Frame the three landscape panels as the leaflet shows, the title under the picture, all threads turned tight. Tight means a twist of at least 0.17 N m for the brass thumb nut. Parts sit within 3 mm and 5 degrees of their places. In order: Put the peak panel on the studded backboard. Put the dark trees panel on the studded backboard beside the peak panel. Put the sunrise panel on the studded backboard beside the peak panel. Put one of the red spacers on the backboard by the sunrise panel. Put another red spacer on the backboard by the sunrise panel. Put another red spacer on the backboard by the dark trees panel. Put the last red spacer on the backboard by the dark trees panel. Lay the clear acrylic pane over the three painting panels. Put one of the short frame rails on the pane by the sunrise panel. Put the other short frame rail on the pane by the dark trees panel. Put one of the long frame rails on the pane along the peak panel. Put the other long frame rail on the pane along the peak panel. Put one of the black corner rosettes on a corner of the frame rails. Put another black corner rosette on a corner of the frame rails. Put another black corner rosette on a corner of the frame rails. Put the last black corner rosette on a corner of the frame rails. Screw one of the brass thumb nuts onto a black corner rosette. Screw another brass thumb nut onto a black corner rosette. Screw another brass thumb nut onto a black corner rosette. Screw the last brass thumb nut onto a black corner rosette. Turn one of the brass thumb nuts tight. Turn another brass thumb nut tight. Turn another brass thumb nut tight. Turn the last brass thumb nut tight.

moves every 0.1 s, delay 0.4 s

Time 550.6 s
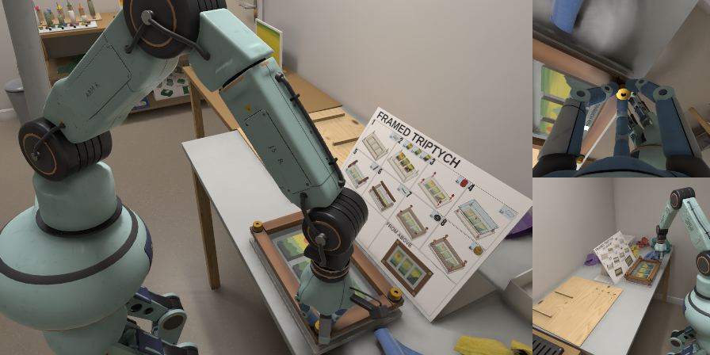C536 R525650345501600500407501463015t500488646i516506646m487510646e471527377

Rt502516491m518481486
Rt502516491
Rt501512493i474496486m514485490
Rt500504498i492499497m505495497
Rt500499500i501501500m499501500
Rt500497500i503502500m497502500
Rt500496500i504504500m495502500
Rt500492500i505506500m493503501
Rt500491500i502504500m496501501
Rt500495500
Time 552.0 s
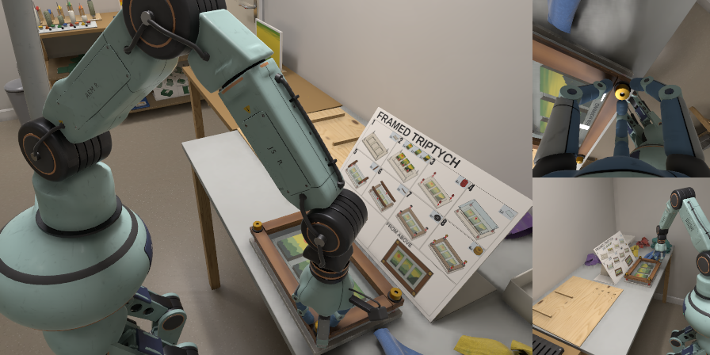C536 R524651345501600500407501464032t500476646i521511646m480513647e471527377

hold
R500493500
R500486500
R500486500
R500489500
hold
R500498500
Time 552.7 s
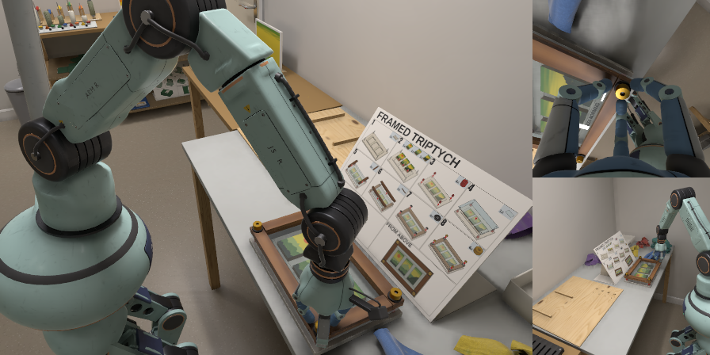C536 R524649345501600500407501464031t500477646i521511646m480512647e470526377

hold
hold
R499488501t500493500i505504500m494503500
R499474502t500482500i515510500m484509500
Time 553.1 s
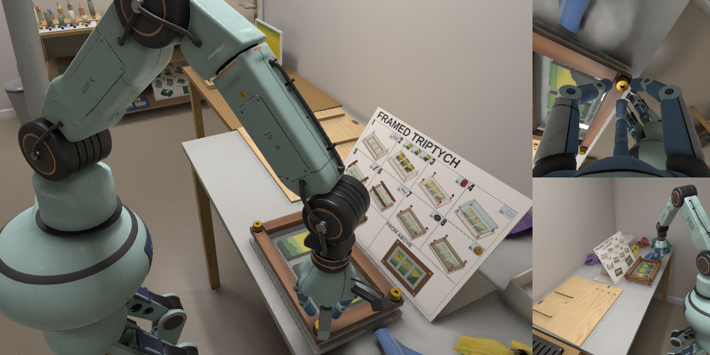C536 R524645345501600500407501464031t500477646i521511646m480512647e468524378

R496464506t500479500i518511500m482510500
R492460511
R488461518m493504500
R485465524t500498500
R481472529
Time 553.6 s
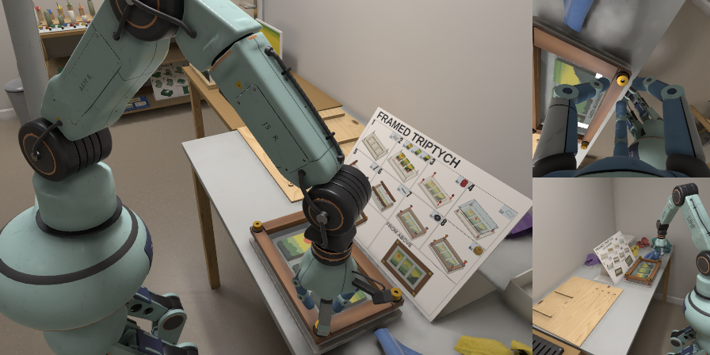C536 R524639346501600500407501464045t500469647i526515647m474515647e466521380

R478480531
R479488530
R483495527
R487500520501500501500
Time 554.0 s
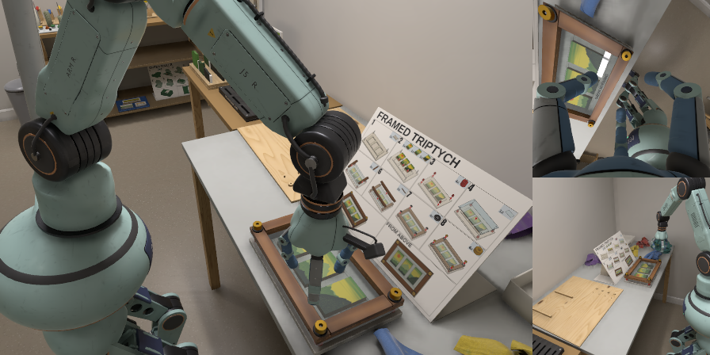C536 R519622353502600500407502464075t500454646i539523646m461522647e455511387

R492503512
R497503506
R499502502
hold
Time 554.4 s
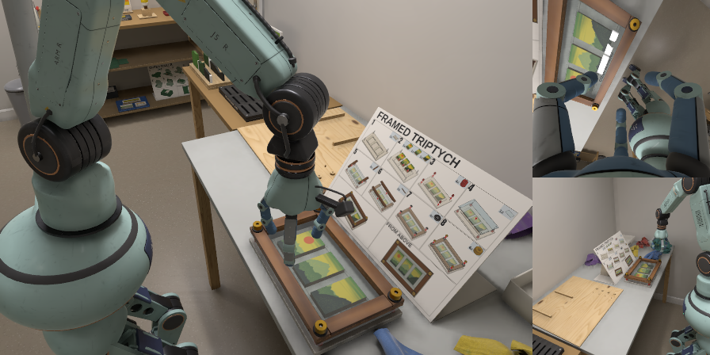C536 R510616366502600499407501464075t500454646i539523646m461522647e444504396

hold
hold
hold
hold
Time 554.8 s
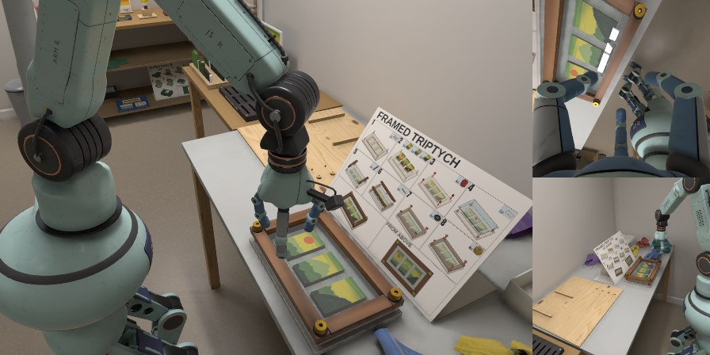C536 R508617370501600500407501464075t500454646i539523646m461522647e443503397

hold
hold
hold
hold
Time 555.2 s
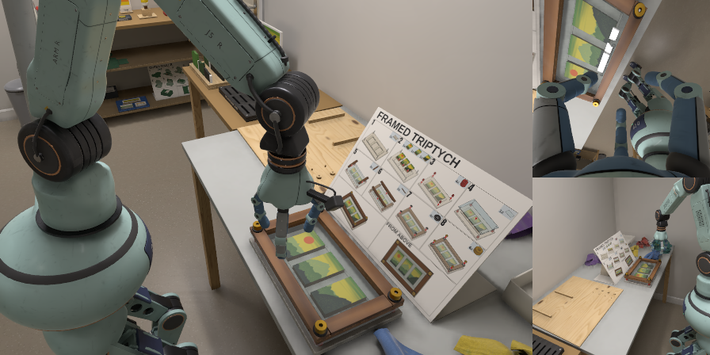C536 R508617370501600500407501464075t500454646i539523646m461522647e443503397

hold
hold
hold
hold
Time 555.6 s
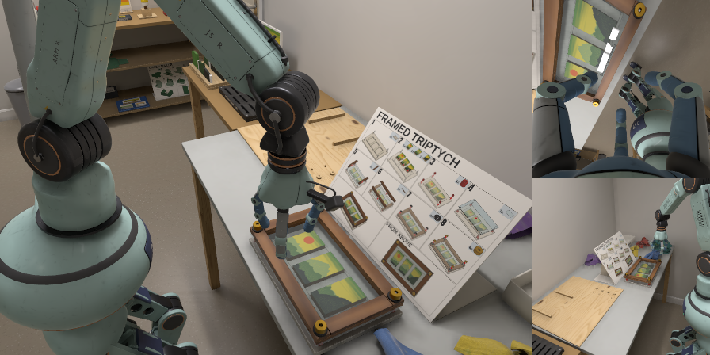C536 R508617370501600500407501464075t500454646i539523646m461522647e443503397

done
